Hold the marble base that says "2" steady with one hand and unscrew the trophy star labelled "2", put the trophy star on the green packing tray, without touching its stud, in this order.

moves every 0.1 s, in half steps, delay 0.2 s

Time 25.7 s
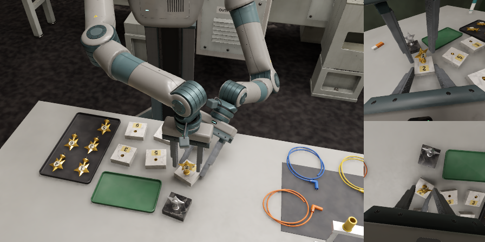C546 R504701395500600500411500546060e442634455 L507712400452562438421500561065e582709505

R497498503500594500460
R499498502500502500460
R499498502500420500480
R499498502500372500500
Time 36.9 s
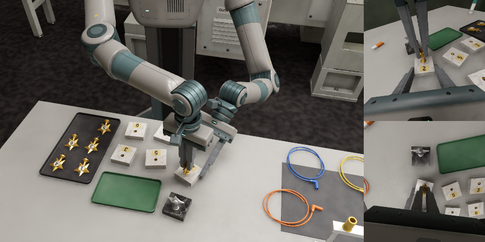C546 R504701395500600500405500530010e442633455 L507712400452562438420500561065e582709505

R499496502500346500500
R499496502500346500500
R499496502500346500500
R497496503498346501500
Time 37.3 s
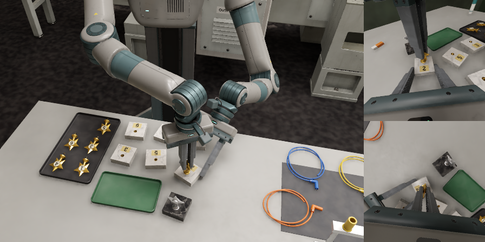C546 R504701396500600500415500448010e442631455 L507712400452562438420499561065e582709505

R497496503500346500500
R497498505500352500500
R499498502500390500500
R499498502498436501500
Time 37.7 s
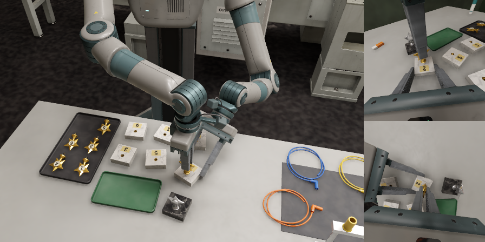C546 R504701395500600500484500401010e442630455 L507712400452561437420500561065e582709505

hold
hold
hold
R499496502500498500500
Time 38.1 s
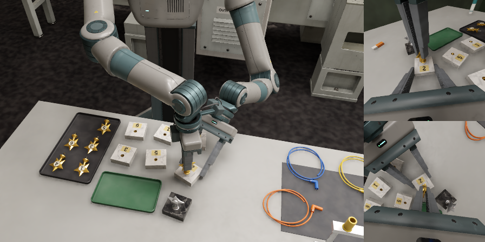C546 R504701395500600500521500402010e442630455 L507712400452561437420500561065e582709505

hold
hold
hold
R499498504500548500540e507510504
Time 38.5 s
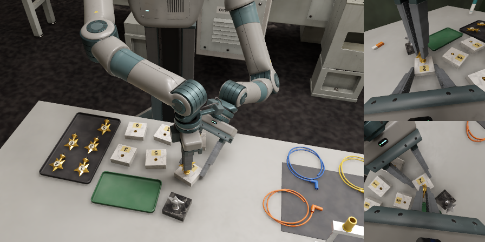C546 R504701395500600500522500402010e442630455 L507712400452561437420500561065e582709505

R497498505500596500540
R497498505500634500540
R497498503500648500517
R497496503500652500500
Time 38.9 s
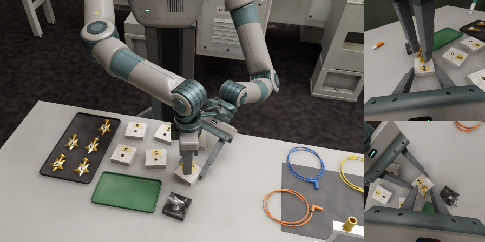C546 R504701396500600501483501401051e442631455 L507712400452562438421500561065e582709505

R497498503500654500500
R497498503500654500500
R499498502500654500500
R499498502500654500500
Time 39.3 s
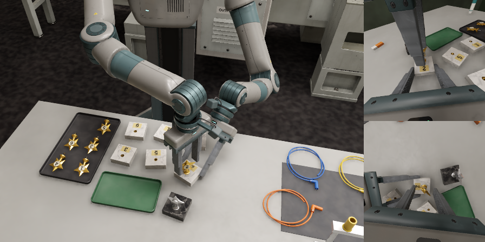C546 R504701396500600500415501448060e442632455 L507712400452562438421500561065e582709505

R499498502500654500500e511514503
R497498503500652500500
R497498505500652500500
R497496503501654502500
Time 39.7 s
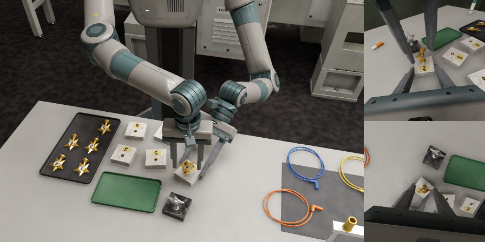C546 R504701395501600500405501530060e442633455 L507712400452562438421500561065e582709505

R497496503500654500500
R499496502500618500460
R499498502500530500460
R499498504500442500460
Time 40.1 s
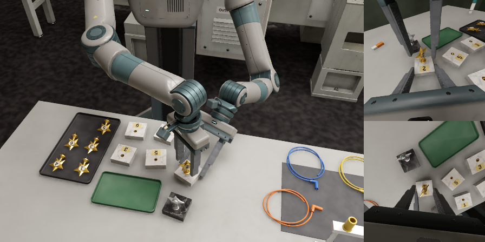C546 R504701395500600500457500590058e442635455 L507712400452562438421500561065e582709505

R499498504500382500473
R497496503500358500500
R499496502500348500500
R499496502500346500500
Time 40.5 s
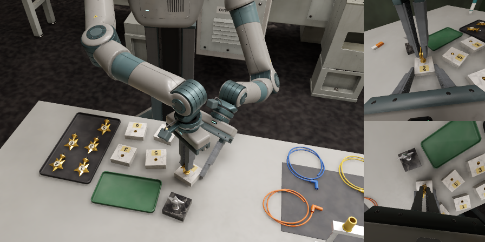C546 R504701396500600500423500563010e443634455 L507712400452562438421500561065e582709505

R499498502498346501500
R497498505499346498500
R497498505499346498500
R497496503499346498500
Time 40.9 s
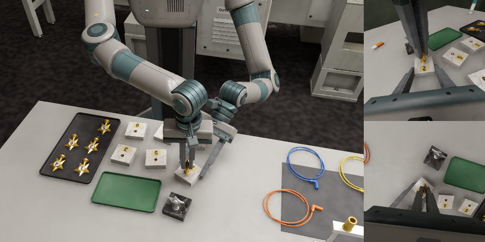C546 R504701395500600500401500483010e442632455 L507712400452562437421500561065e582709505

R499496502500346500500
R499498502500346500500
R499498502500346500500
R497498503500348500540
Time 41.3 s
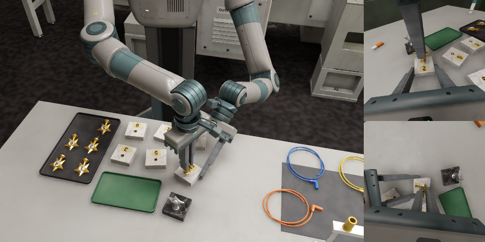C546 R504701395500600500448500415010e442631455 L507712400452562438421500561065e582709505

R497498503500406500540
R497498503500498500540
R497496505500582500517
R499496504500630500500e505512505
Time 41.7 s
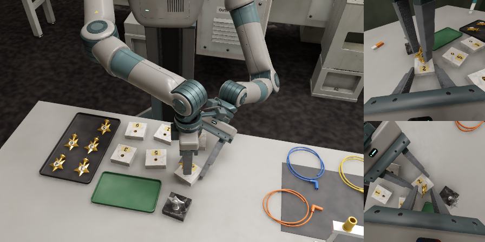C546 R504701395500600500503500400052e442630455 L507712400452562438421500561065e582709505

R497498505500646500500
R497498503500652500500
R497498503500652500500
R499498502500654500500
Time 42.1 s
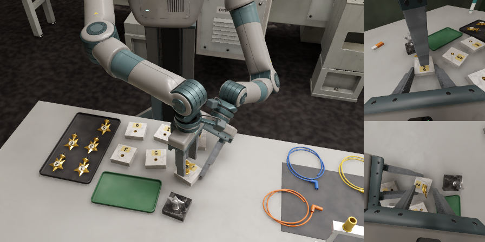C546 R504701396500600501434500425060e442632455 L507712400452562438421500561065e582709505

R499498502500654500500
R499498502500654500500
R497498503500654500500
R497498505500654500500
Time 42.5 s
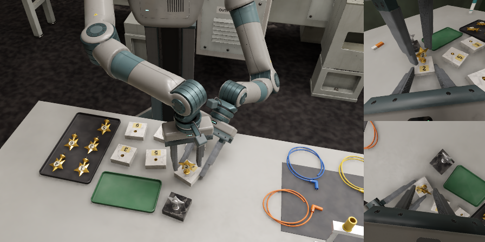C546 R504701395500600500400500500060e442633455 L507712400452562438421500561065e582709505

R497496503500654500500
R499496502501654502500
R497496503501648502500
R499498504500610500500e511514503
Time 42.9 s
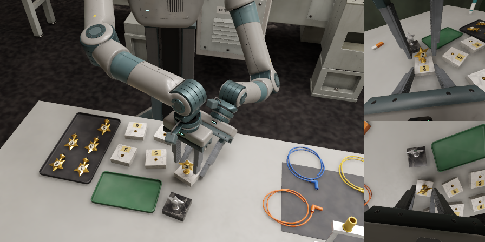C546 R504701395501600500435500576060e442634455 L507712400452562438421500561065e582709505

R499498504500564500500
hold
hold
hold
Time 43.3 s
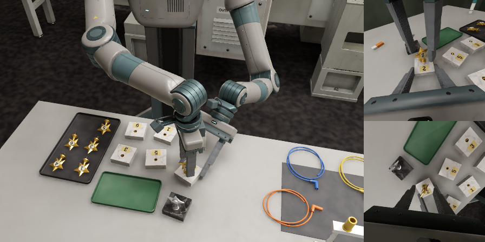C546 R504701395500600500477500597060e443635455 L507712400452562438421500561065e582709505

hold
R497498503500452500460
R497496503500404500460
R497496503498366501460
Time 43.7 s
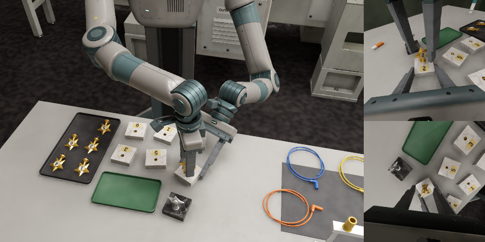C546 R504701396500600500474500596040e443635455 L507712400452562438421500561065e582709505

R499496502498354499500
R499496502499350498500
R499496502500348500500
R497496503500346500500
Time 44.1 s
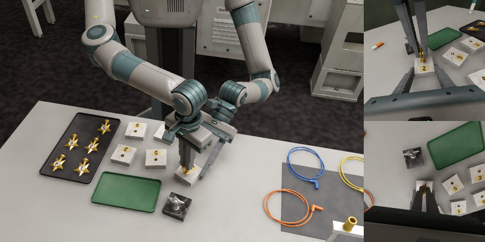C546 R504701396500600500414500551010e442634455 L507712400452562437421500561065e582709505

R499496502500346500500
R497498503499346498500
R497496503499346498500
R497496503499346498500
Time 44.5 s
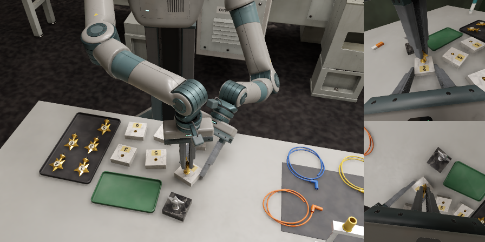C546 R504701396500600500405500469010e442632455 L507712400452562438420500561065e582709505

R499496502500346500500
R499496502500346500500
R499496504500346500500
R499498504500382500540
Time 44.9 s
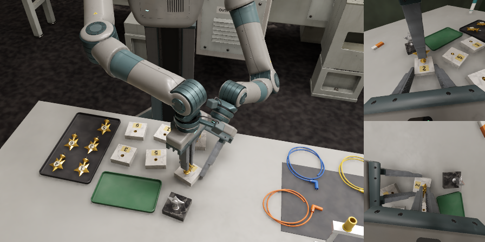C546 R504700395500600500461500408010e442631455 L507712400452562438420500561065e582709505

R497498505500468500540
R497498503500558500540
R497498503500618500511
R497498503500644500500
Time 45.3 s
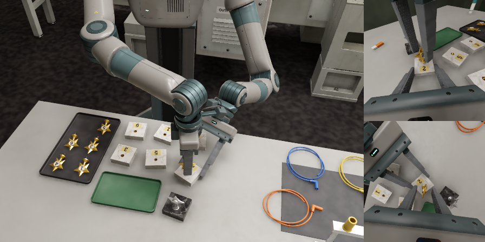C546 R504700396500600500494500400058e442630455 L507712400452562438421500561065e582709505

R499498504500650500500e509514504
R499496502500652500500
R499498502500654500500
R497496503500654500500
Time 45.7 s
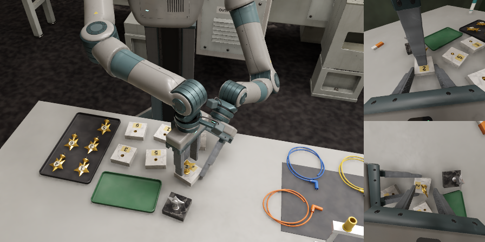C546 R504700396500600500424500435060e442632455 L507712400452562438421500561065e582709505

R497498503500654500500
R497498503500654500500
R497498505500654500500
R499498504500654500500
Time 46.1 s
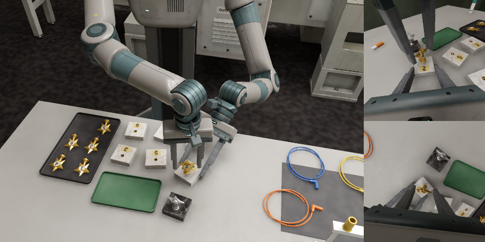C546 R504700395500600500401500515060e442633455 L507712400452562438421500561065e582709505

R497498503500654500500
R497498503500652500460
R497496503500594500460
R499496502500502500460
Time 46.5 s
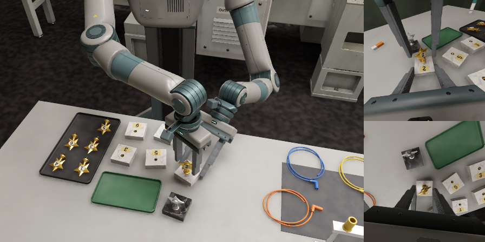C546 R504701396500600500447500585049e442634455 L507712400452562438421500561065e582709505

R499496502500420500480
R499496504500372500500
R499496504498354501500
R499498504498348501500
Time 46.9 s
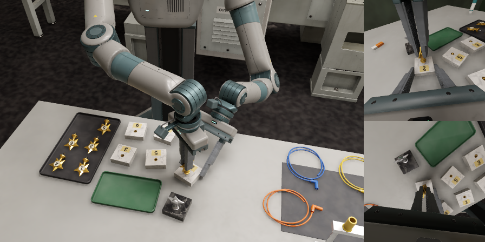C546 R504700395500600500433500574010e442633455 L507712400452562438421500561065e582709505

R499498504500346500500
R499498502500346500500
R499498502500346500500
R497496503500346500500
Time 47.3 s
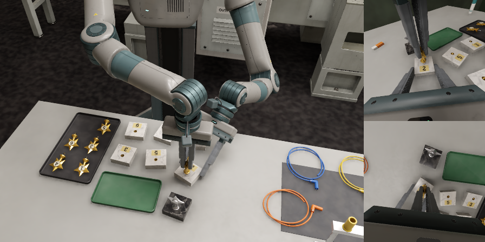C546 R504700396500600500400500499010e442632455 L507712400452562437421500561065e582709505

R497496503499346498500
R497496505499346498500
R497496503500346500500
R497496503500346500500
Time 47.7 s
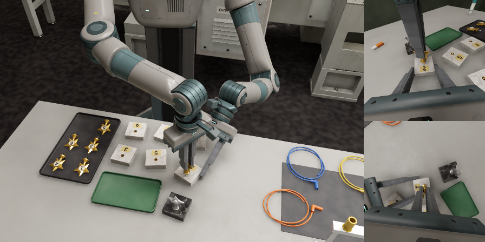C546 R504700396500600500436500424010e442631455 L507712400452562438421500561065e582709505

R497498503500352500500
R497498503500388500500
hold
hold
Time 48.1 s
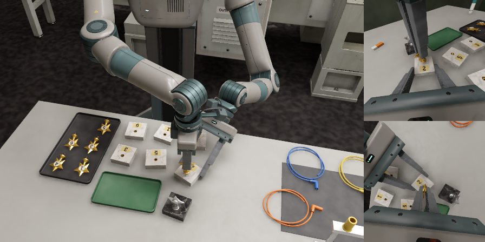C546 R504700396500600500510500401010e442630455 L507712400452562438421500561065e582709505

hold
hold
hold
R499496502500546500540e507510504
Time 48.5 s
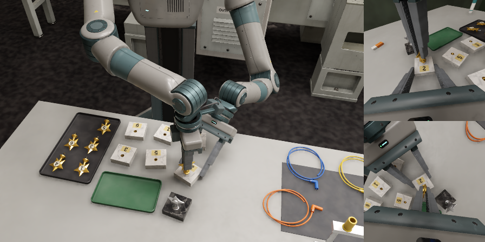C546 R504700396500600500521500402010e442630455 L507712400452562438421500561065e582709505

R497496503500594500540
R499498504500632500539
R499498504500648500500
R499498504500652500500
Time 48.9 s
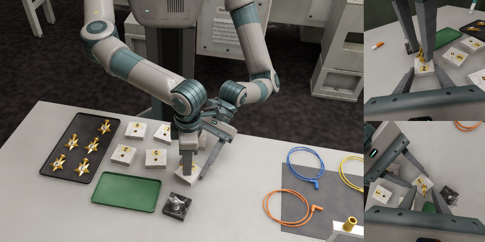C546 R504700395500600500483500401060e442631455 L507712400452562438421500561065e582709505

R497498503500654500500
R497498503500654500500
R497498503500654500500
R499496502500654500500
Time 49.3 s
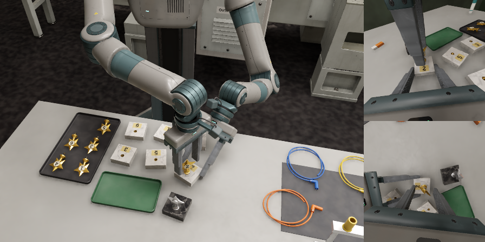C546 R504700396500600501415500448060e442632455 L507712400452562438421500561065e582709505

R499496502500654500500
R499496504500654500500e509514504
R497498505500652500500
R497498505500652500500
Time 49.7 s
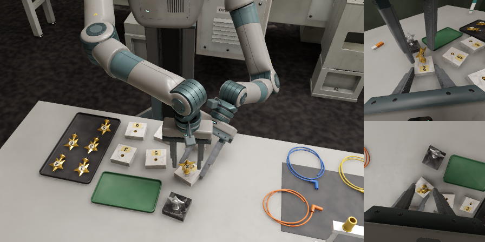C546 R504700395501600500405500530060e442632455 L507712400452562438421500561065e582709505

R497500503501654502500
R499498502500618500460
R499498502500532500460
R497496503500442500460
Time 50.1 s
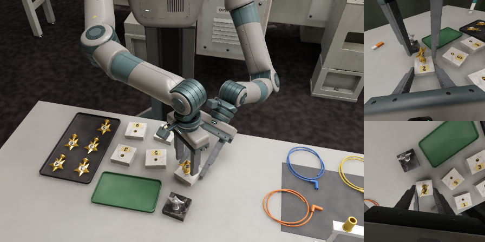C546 R504700396500600500457500590053e442634455 L507712400452562438421500561065e582709505

R497496503500382500478
R497496503498356501500
R499496502498350501500
R499496502498346501500
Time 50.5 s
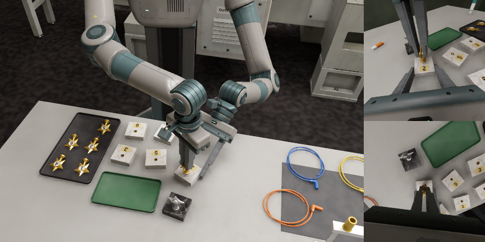C546 R504700396500600500423500563010e442633455 L507712400452562438421500561065e582709505

R497496503500346500500
R497498503500346500500
R497498503500346500500
R499496502499346498500
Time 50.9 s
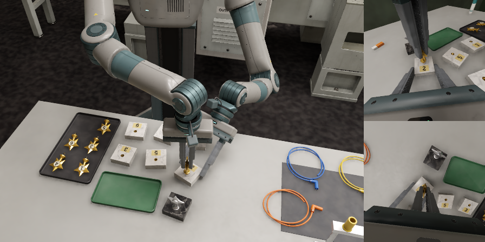C546 R504700396500600500401500484010e442632455 L507712400452562437421500561065e582709505

R499496502499346498500
R499496502499346498500
R499496502499346498500
R499496502500348500540
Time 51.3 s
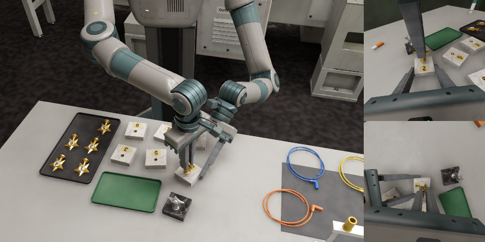C546 R504700396500600500448500415010e442631455 L508712400452562437420500561065e582709505

R499496502500406500540
R497498505500498500536
R497498505500580500500
R497498503500628500500
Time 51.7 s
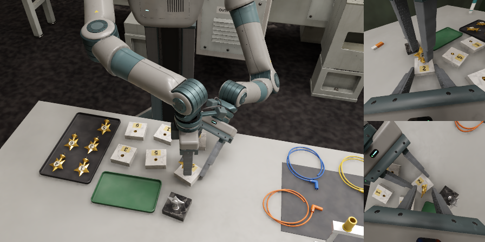C546 R504700395500600500503500400061e443630455 L507712400452562438421500561065e582709505

R497498503500646500500e505516505
R499498502500652500500
R499498504500654500500
R499498502498654501500
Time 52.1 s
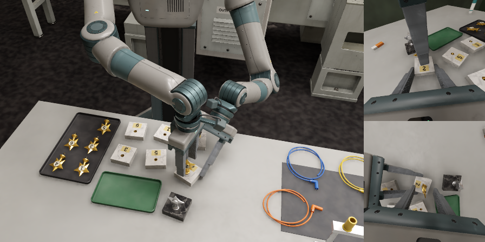C546 R504700396500600501434501425061e442631455 L507712400452562438421500561065e582709505

R497498503498654501500
R497498503500654500500
R497498505500654500500
R497498505500654500500
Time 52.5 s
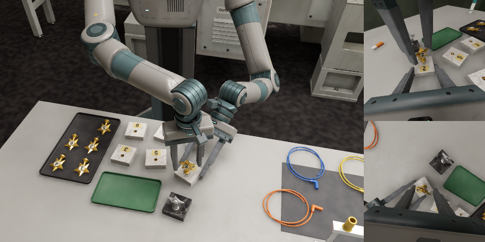C546 R504700395500600500400500500061e442633455 L507712400452562438421500561065e582708505

R499498504500654500500
R499496502500654500500
R499496502500648500500
R497496503500610500500
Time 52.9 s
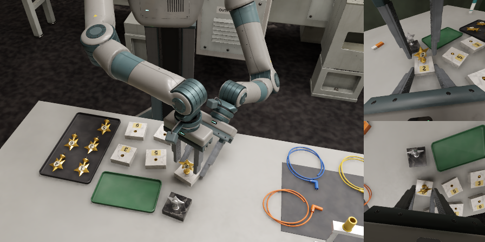C546 R504700396500600500435500576061e442634455 L507712400452562438421500561065e582708505

R497498503500564500500
hold
hold
hold
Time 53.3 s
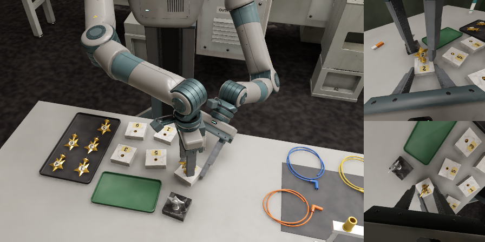C546 R504700395500600500477500597061e442634455 L507712400452562438421500561065e582708505

hold
R499496504500452500460
R499496502500406500460
R499496502500368500460
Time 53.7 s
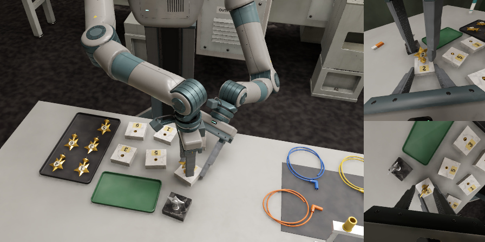C546 R504700396500600500474500596050e442634455 L507712400452562438421500561065e582708505

R499496502500354500490
R497496503498348499495
R497496503498346499489
R497498503499346498500
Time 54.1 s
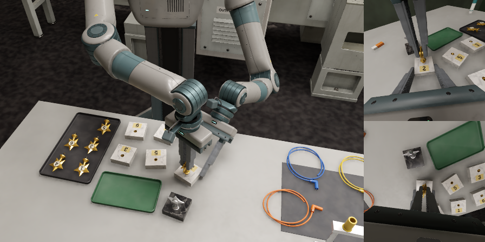C546 R504700396500600500414500552011e443633455 L507712400452562437420500561065e582709505

R497498503500346500500
R499498502500346500500
R499498502500346500500
R499498502500346500500
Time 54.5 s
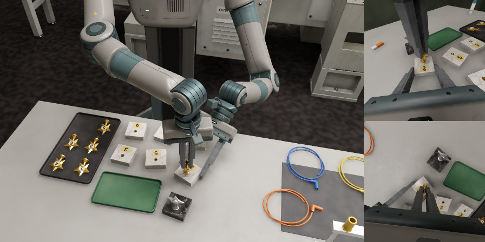C546 R504700396500600500405500469010e442631455 L507712400452562437420500561065e582709505

R499498502500346500500
R499498502500346500500
R499498504500346500500
R499498504500382500540
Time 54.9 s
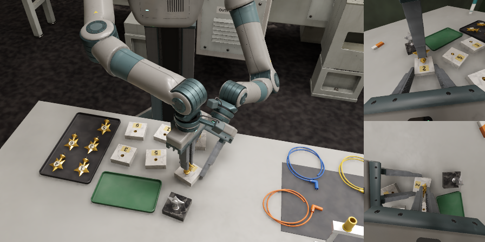C546 R504700395500600500461500408010e442630455 L507712400452561437420499561065e582709505

R499498504500468500540
R497498503500558500539e511508501
R497498503500618500500
R497498503500644500500
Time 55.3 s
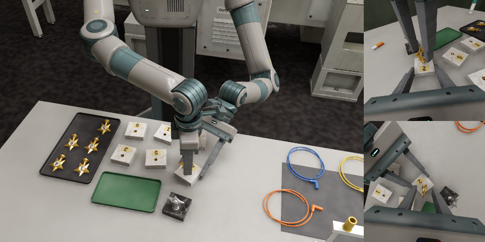C546 R504700396500600500494500400060e442630455 L507712400452562437421500561065e582709505

R497496503500650500500
R499496502500652500500
R499498502500654500500
R499498502500654500500
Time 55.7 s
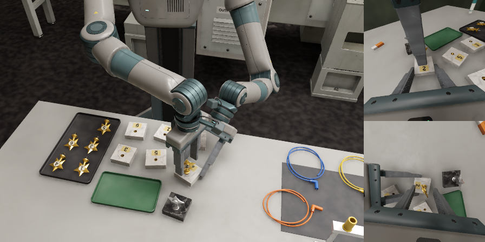C546 R504700395500600500424500435060e442631455 L507712400452562438421500561065e582709505

R497498503500654500500
R497496505500654500500e507514502
R497496505500654500500
R497498505500654500500
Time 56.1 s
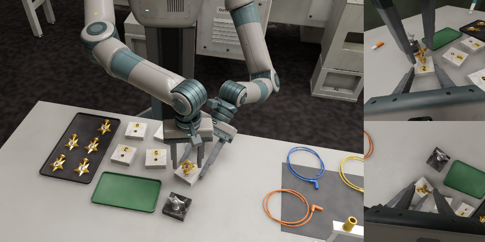C546 R504700395500600500401500515060e442632455 L507712400452562438421500561065e582709505

R497498503500654500500
R497498503500652500460
R499498502500594500460
R499498502500502500460
